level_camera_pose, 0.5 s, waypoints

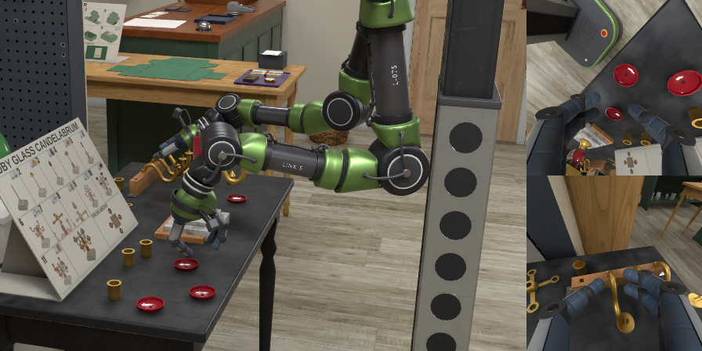R -260 643 2094, -73 54 42, 41 -14 90, 25, tips 0 -22 145, 12 20 147, -12 20 147. L -104 635 1443, 10 92 38, -87 27 -41, 37, tips 0 28 145, 12 -27 147, -12 -27 147. Base. Camera 1491, 1 32 95, 100 -3 0
R435661774427554542541486590025t500500500i500500500m500500500 L474659611510592538413527459037t500500500i500500500m500500500 B500500500

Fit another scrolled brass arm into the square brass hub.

R434677776427554542541486590025 Lt500499499
